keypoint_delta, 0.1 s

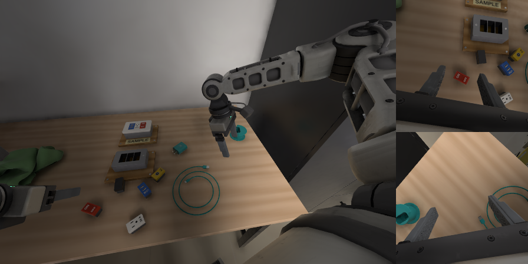R 115 360 340, 33 93 -16, -44 0 -90, 97. L -355 354 161, -1 85 53, 100 0 1, 62. Base. Head -25 42. Camera 624, 0 67 74, 100 0 0

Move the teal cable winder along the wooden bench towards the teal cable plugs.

R520504526484507507494503503 L500500500 B500500500 E501500
